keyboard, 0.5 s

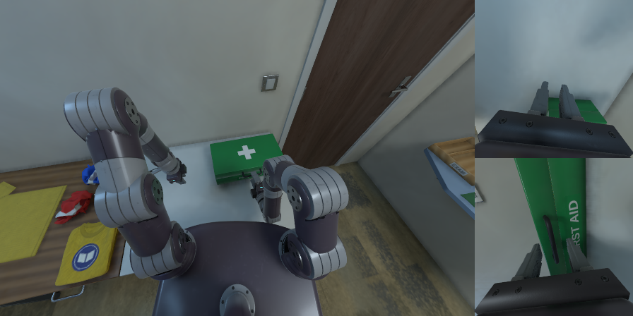R 86 743 402, -27 24 93, 5 97 -23, 50. L -262 669 356, 3 99 12, -21 -11 97, 24. Base. Head 0 54. Camera 842, 0 81 58, 100 0 0

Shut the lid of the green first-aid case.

R> d5 r21 s20 k5 l1 L> s1
